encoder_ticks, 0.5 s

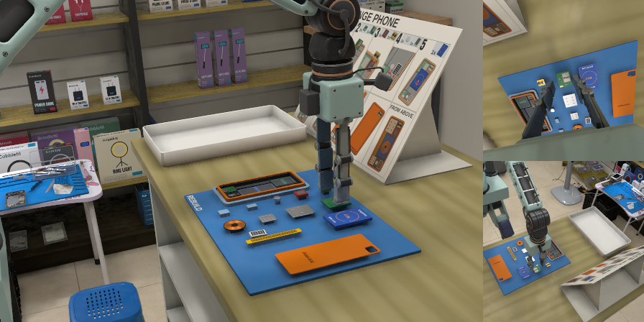R joints -15 45 -17 78 14 59 -2, 619 45 50, 0 0 -100, -4 -100 0, 44. Torso joints 334. Camera 150 -782 467, 33 87 -36, 93 -37 -7
1879,2560,1854,2933,2210,2722,2020,44,334

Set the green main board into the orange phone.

1882,2567,1855,2930,2210,2715,2018,44,334
